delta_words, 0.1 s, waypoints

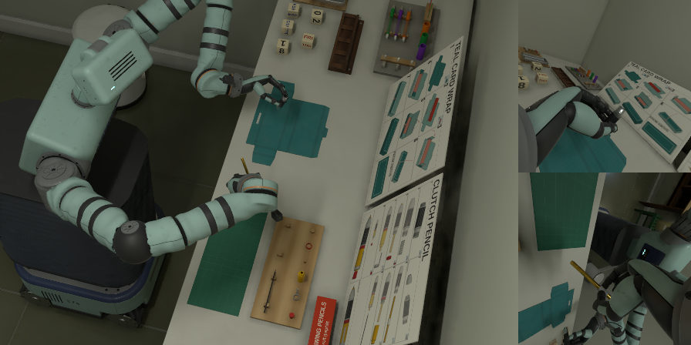R 13 1605 1008, 34 50 80, -89 45 9, 0, tips 15 30 90, 16 47 91, 6 38 54. L 96 1647 1274, 75 26 -61, -63 0 -77, 10, tips 13 -27 105, 18 -50 105, 4 -49 105. Base. Camera 1777, 2 84 54, 100 -2 0

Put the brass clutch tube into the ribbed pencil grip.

R left 2 up 31 near 5 tipaway 24 cw 8 tipleft 14 open 1t500503499i501496498m500499501 L left 36 down 3 near 62 ccw 1 close 10t502478492i499511496m499509496 B500500500
